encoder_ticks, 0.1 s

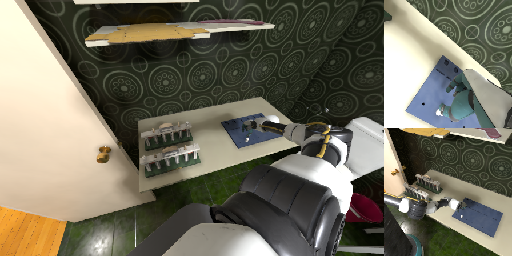R joints -30 75 70 89 -20 -3, 293 -712 97, 0 0 -100, 93 -36 1, 18, tips 15 24 124, 15 70 126, 7 44 74, -10 40 66, -21 39 60. Torso joints 461. Base. Head -38 46. Camera 53 -57 764, 55 -43 -72, -62 -79 0
1709,2900,2848,3059,1824,2011,18,15,24,124,15,70,126,7,44,74,-10,40,66,-21,39,60,461,0,0,2048,1615,2570

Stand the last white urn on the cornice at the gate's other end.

1833,2823,2719,3143,1743,1789,17,15,24,124,15,69,126,7,44,75,-10,41,65,-21,39,60,461,0,0,2048,1615,2570
